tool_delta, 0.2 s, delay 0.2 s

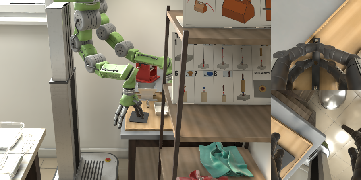R -20 783 1417, 0 100 0, -76 0 -65, 126, tips 18 -74 147, 18 74 147, -18 74 147, -18 -74 147. L 284 826 1720, 36 85 -39, -73 0 -68, 0, tips 18 6 140, 18 -4 140, -18 -11 145, -18 12 145. Base. Camera 869, 1 40 92, 100 -2 0

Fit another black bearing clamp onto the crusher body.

Ri500500500m500500500r500500500 L511494460502501499516t500512505i500487507m500502500r500498500 B500500500
